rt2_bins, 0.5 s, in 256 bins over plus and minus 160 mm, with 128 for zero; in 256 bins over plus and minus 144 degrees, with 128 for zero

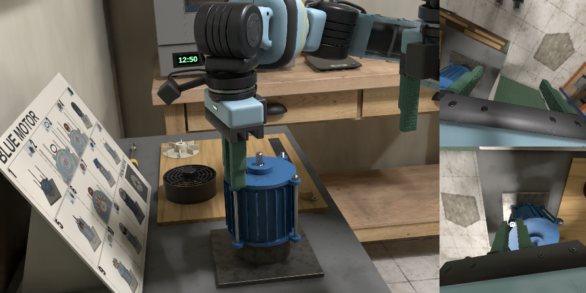R 633 -25 166, 1 0 -100, 3 -100 0, 16. L 430 144 251, 0 0 -100, 0 100 0, 110. Base. Camera 837 624 479, -25 -90 -36, -95 29 -6

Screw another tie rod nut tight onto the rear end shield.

0 128 128 128 128 128 119 238 128 128 128 128 128 128 0 128 128 128
